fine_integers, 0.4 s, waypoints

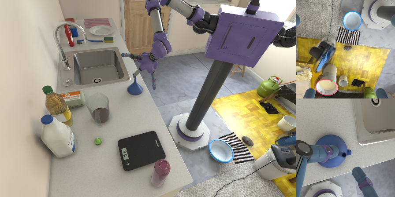R 413 -575 1070, -12 -52 -85, -97 23 -1, 43, tips 0 -31 179, 145 0 158, 0 31 178, -145 0 158. L 329 364 1302, 0 0 -100, 0 -100 0, 195, tips 0 110 179, 110 0 179, 0 -110 179, -110 0 179. Camera 1167 -320 1677, -67 -15 -73, -29 95 7
41319,-57542,106980,16472,-20921,4811,4295,0,-3119,17884,14549,-1,15779,0,3137,17842,-14546,-1,15782,32857,36357,130191,31387,24,-11,19540,0,10978,17882,10987,0,17877,-2,-10986,17877,-10986,0,17877

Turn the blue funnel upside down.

41006,-58815,101822,16470,-20936,4827,2580,0,-2424,17570,14212,-1,16078,0,2313,17561,-14209,-1,16081,32863,36310,130215,31392,29,-5,19540,0,10979,17881,10987,0,17877,-2,-10987,17877,-10987,0,17877
